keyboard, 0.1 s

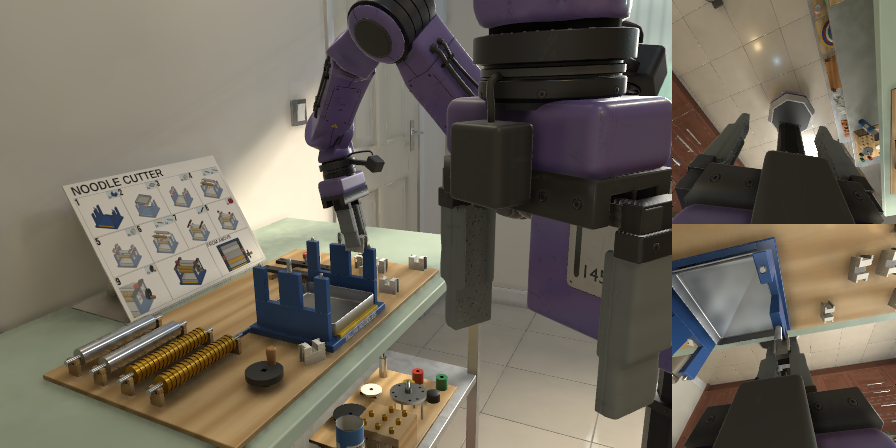R 26 305 1020, 21 97 -12, 51 0 86, 19. L 99 138 268, 0 100 0, -46 0 89, 94. Base. Camera 456, -1 26 97, 100 4 0

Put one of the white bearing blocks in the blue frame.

R> d1 f9 x19
